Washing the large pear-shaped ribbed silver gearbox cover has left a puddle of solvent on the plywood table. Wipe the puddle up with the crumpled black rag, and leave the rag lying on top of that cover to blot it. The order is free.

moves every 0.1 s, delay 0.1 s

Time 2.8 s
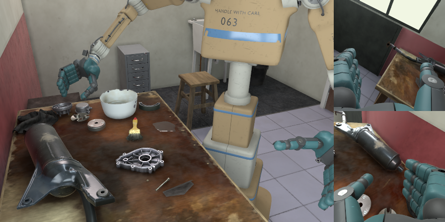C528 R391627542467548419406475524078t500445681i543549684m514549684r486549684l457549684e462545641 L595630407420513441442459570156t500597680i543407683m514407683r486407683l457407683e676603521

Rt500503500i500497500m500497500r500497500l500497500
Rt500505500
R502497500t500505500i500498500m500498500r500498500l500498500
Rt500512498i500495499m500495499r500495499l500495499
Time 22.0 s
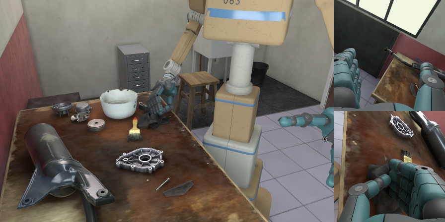C528 R489664563477557421416447485000t500490677i543511682m514511682r486511682l457511682e542561650 L595610407420512441442458570156t500597680i543407683m514407683r486407683l457407683e675583521

R513499467499489499500
R511499463500489499500
R510500461500490499500
R510499461500491499500
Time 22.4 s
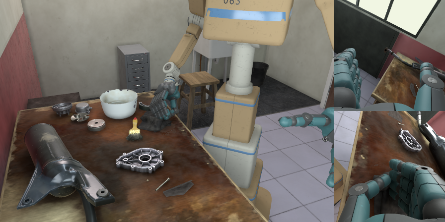C528 R495664548490557419419447473000t500490677i543511682m514511682r486511682l457511682e541567644 L595610407420512441442458570156t500597680i543407683m514407683r486407683l457407683e675583521

R510499462500492500500
R510498464501493500500
R509491470500494499500
R506481479500496499500
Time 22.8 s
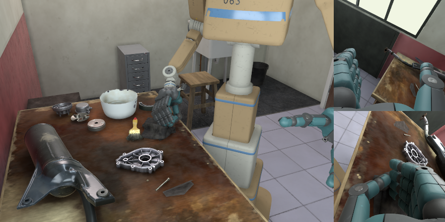C528 R499663532498558418422448465000t500490677i543511682m514511682r486511682l457511682e541573637 L595610406420512441442458570156t500597680i543407683m514407683r486407683l457407683e675583521

R503468489500497500500
R501456495499498500500
R500449497
R499447495500499500500
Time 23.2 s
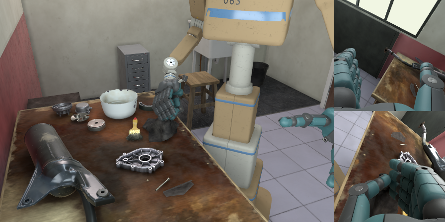C528 R501646528501558418423448463000t500490677i543511682m514511682r486511682l457511682e544569641 L595610407420512441442458570156t500597680i543407683m514407683r486407683l457407683e676583521

R494451487500499501500
R488459477500500502500
R480472466499503502500
R475483459499506502500
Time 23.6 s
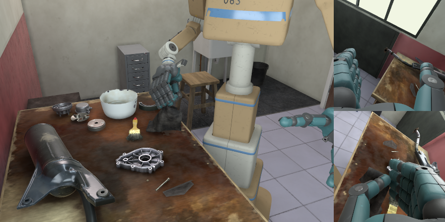C528 R496629518498559419424446463000t500490677i543511682m514511682r486511682l457511682e539571641 L595610407420512441442458570156t500597680i543407683m514407683r486407683l457407683e675583521

R473491455499509501500
R472495455499510500500
R472496455499512500500
R473496456500513499500
